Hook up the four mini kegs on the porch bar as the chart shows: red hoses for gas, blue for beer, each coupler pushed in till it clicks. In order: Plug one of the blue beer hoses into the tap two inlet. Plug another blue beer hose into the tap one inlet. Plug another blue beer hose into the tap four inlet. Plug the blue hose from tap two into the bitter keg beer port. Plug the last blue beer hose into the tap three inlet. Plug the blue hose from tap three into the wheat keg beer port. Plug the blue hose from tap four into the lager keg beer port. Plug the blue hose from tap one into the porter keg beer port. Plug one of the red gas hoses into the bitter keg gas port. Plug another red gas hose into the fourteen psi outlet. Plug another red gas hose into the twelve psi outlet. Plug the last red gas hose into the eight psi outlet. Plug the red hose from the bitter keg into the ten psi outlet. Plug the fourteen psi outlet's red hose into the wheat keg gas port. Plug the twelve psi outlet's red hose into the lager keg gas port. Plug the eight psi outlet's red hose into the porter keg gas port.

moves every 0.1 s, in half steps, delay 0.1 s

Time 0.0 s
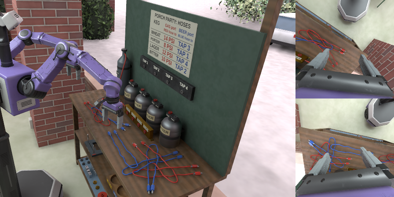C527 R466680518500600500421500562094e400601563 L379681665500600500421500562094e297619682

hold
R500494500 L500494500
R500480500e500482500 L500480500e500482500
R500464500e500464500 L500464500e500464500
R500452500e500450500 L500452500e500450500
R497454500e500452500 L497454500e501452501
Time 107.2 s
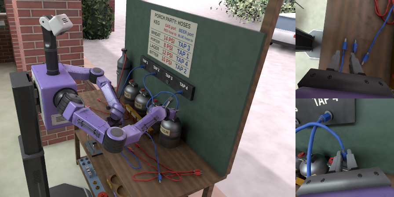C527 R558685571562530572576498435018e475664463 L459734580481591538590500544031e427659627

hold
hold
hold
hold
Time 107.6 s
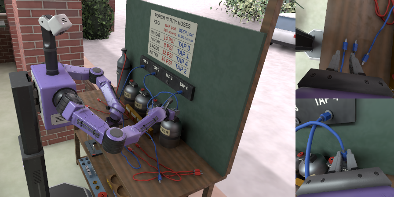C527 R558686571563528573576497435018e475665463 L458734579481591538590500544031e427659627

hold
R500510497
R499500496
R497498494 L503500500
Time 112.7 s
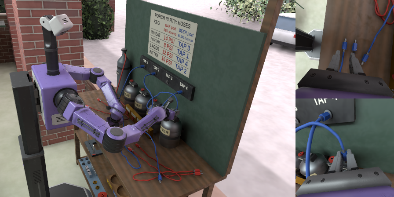C527 R558686569563530572576498435018e475663462 L459734580481591538590500544031e427659627

R500524500
hold
hold
hold
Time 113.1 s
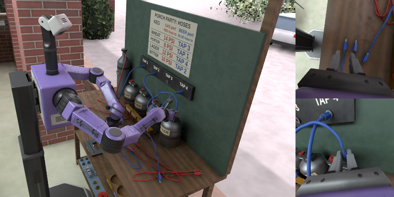C527 R557686569563528572576497435018e474664461 L458733579481591538590500544031e427659627

hold
R509510510e505504509
R515500516e512506519
R516498518e513506521
R515500516e508502512
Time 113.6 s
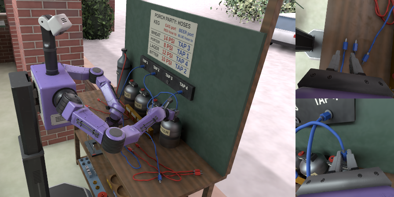C527 R558686570563530572576498435018e475664462 L458734579481591538590500544031e427659627

R508510509e504506507
R501516501
R500520500
hold
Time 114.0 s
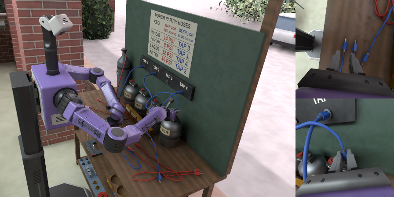C527 R559686571562530572576498435018e476665464 L459734580481591538590500544031e427659627

R503516500
hold
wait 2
R500498497
R496478493
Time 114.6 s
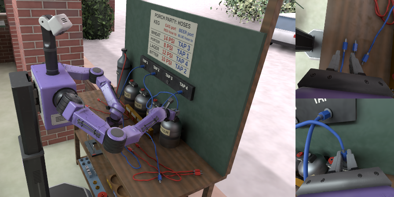C527 R559687571563529573576498435018e476666464 L458734579481591538590500544031e427659627

R496456493
R496440493
R495448497
hold
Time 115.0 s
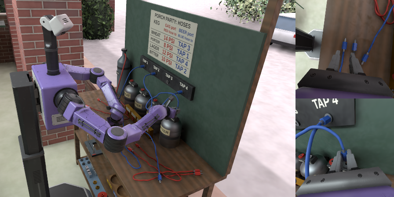C527 R559682571562530572576498435018e476663462 L459734579481591538590500544031e427659627

hold
hold
hold
hold
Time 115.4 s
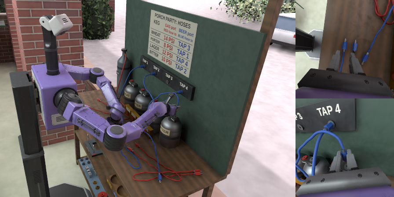C527 R558679571562530572576498435018e476661462 L459734580481591538590500544031e427659627

hold
hold
hold
hold
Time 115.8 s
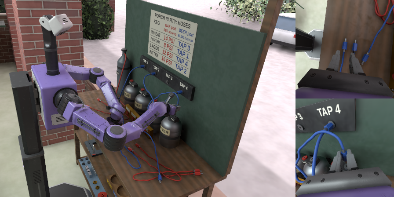C527 R558678571562530572576498435018e476661462 L459734580481591538590500544031e427659627

hold
hold
hold
hold
